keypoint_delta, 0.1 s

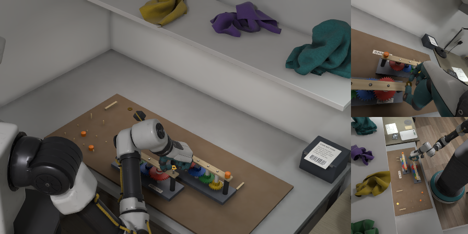R 55 1157 1296, -5 99 10, 89 0 46, 5, tips 18 32 106, 18 60 108, 6 45 63, -10 43 56, -22 42 51. Base. Camera 1263, 3 60 80, 100 -5 0

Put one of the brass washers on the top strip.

R500506499505499503495499498t500502498i500496498m500500500r500499500l501499501 B500500500
